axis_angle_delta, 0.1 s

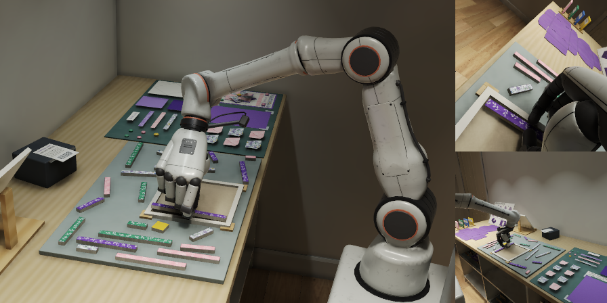R 538 67 25, 3 0 -100, -14 99 0, 1, tips 24 50 155, 26 80 157, 9 64 89, -15 61 79, -31 60 72. Base. Camera 101 1226 782, 26 -86 -43, -95 -32 6

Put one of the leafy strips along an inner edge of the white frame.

position: -0.2 0.1 -0.1; rotation: 0.54 -0.39 -0.75 0.1; gripper: 0.1; thumb: 0.1 0.7 -0.3; index: 0.1 -0.6 -0.3; middle: 0.0 0.0 0.0; ring: 0.0 0.0 0.0; little: 0.1 0.0 0.0
base: 0.0 0.0 0.0
